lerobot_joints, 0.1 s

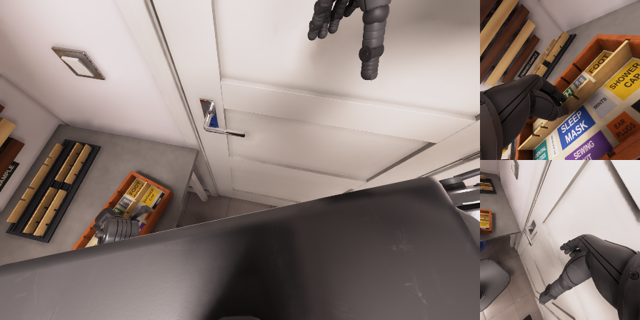R joints 7 136 40 135 134 -69 55, 288 -161 570, -25 -2 -97, 96 9 -25, 81, tips 13 -10 103, 18 89 104, 3 90 105, -11 90 102, -24 88 86. L joints -35 11 1 117 -31 -62 64, 279 344 43, 1 13 -99, -66 -74 -10, 1, tips 13 -32 105, 20 -46 106, 5 -45 105, -8 -36 47, -18 -35 43. Torso joints 882. Base. Head -12 66. Camera 109 -12 729, 40 -8 -91, -20 -98 0
{"right_j1.pos": 7.3, "right_j2.pos": 135.7, "right_j3.pos": 39.8, "right_j4.pos": 135.2, "right_j5.pos": 134.5, "right_j6.pos": -69.0, "right_j7.pos": 54.6, "right_grip.pos": 100, "right_thumb_x.pos": 12.5, "right_thumb_y.pos": -10.4, "right_thumb_z.pos": 103.3, "right_index_x.pos": 17.8, "right_index_y.pos": 89.0, "right_index_z.pos": 104.3, "right_middle_x.pos": 3.3, "right_middle_y.pos": 89.6, "right_middle_z.pos": 105.3, "right_ring_x.pos": -10.6, "right_ring_y.pos": 89.9, "right_ring_z.pos": 102.2, "right_little_x.pos": -23.7, "right_little_y.pos": 87.9, "right_little_z.pos": 85.8, "left_j1.pos": -35.3, "left_j2.pos": 11.3, "left_j3.pos": 1.5, "left_j4.pos": 117.2, "left_j5.pos": -30.8, "left_j6.pos": -62.2, "left_j7.pos": 64.3, "left_grip.pos": 1, "left_thumb_x.pos": 12.8, "left_thumb_y.pos": -32.2, "left_thumb_z.pos": 104.8, "left_index_x.pos": 19.6, "left_index_y.pos": -46.1, "left_index_z.pos": 105.7, "left_middle_x.pos": 5.0, "left_middle_y.pos": -45.4, "left_middle_z.pos": 105.4, "left_ring_x.pos": -8.5, "left_ring_y.pos": -36.0, "left_ring_z.pos": 47.2, "left_little_x.pos": -18.2, "left_little_y.pos": -34.8, "left_little_z.pos": 43.0, "t1.pos": 881.8, "forward.pos": 0.0, "left.pos": 0.0, "turn_left.pos": 0.0, "pan.pos": -11.6, "tilt.pos": 66.0}

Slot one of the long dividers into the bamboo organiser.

{"right_j1.pos": 7.3, "right_j2.pos": 135.7, "right_j3.pos": 39.8, "right_j4.pos": 135.2, "right_j5.pos": 134.5, "right_j6.pos": -69.0, "right_j7.pos": 54.6, "right_grip.pos": 100, "right_thumb_x.pos": 12.5, "right_thumb_y.pos": -10.3, "right_thumb_z.pos": 103.3, "right_index_x.pos": 17.8, "right_index_y.pos": 89.0, "right_index_z.pos": 104.3, "right_middle_x.pos": 3.3, "right_middle_y.pos": 89.6, "right_middle_z.pos": 105.3, "right_ring_x.pos": -10.6, "right_ring_y.pos": 89.9, "right_ring_z.pos": 102.2, "right_little_x.pos": -23.7, "right_little_y.pos": 87.8, "right_little_z.pos": 85.8, "left_j1.pos": -35.7, "left_j2.pos": 12.1, "left_j3.pos": 1.3, "left_j4.pos": 119.1, "left_j5.pos": -30.1, "left_j6.pos": -63.8, "left_j7.pos": 64.0, "left_grip.pos": 4, "left_thumb_x.pos": 12.7, "left_thumb_y.pos": -31.2, "left_thumb_z.pos": 104.8, "left_index_x.pos": 19.6, "left_index_y.pos": -48.1, "left_index_z.pos": 105.7, "left_middle_x.pos": 5.0, "left_middle_y.pos": -47.4, "left_middle_z.pos": 105.4, "left_ring_x.pos": -8.7, "left_ring_y.pos": -35.4, "left_ring_z.pos": 46.8, "left_little_x.pos": -17.7, "left_little_y.pos": -34.0, "left_little_z.pos": 43.6, "t1.pos": 881.9, "forward.pos": -0.1, "left.pos": 0.0, "turn_left.pos": 0.0, "pan.pos": -11.6, "tilt.pos": 65.9}
